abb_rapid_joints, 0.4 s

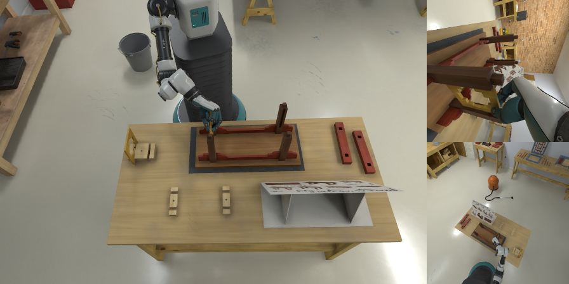R joints 54 7 86 -146 84 98, 672 -99 199, 68 -16 -72, 24 97 1, 3, tips 15 36 125, 24 54 127, 6 54 124, -9 40 59, -20 38 54. Torso joints 258. Base. Camera 1313 -198 1156, -51 8 -85, 25 97 -6
MoveAbsJ [53.9,6.5,86.0,-146.3,84.2,97.8], vmax, fine, tool0;
g_MoveTo 3.0;
Set_thumb [14.8,35.7,124.9];
Set_index [23.9,53.6,126.6];
Set_middle [6.4,53.7,124.5];
Set_ring [-9.5,40.1,58.7];
Set_little [-20.3,37.8,53.8];
Set_torso [258.3];
Set_base [0.0,0.0,0.0];

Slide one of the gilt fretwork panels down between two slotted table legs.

g_MoveTo 20.6;
Set_thumb [14.6,24.7,124.3];
Set_index [23.1,67.5,125.9];
Set_middle [6.5,65.5,124.9];
Set_ring [-9.5,40.1,60.7];
Set_little [-20.6,37.9,55.2];
Set_base [0.0,-0.1,0.0];
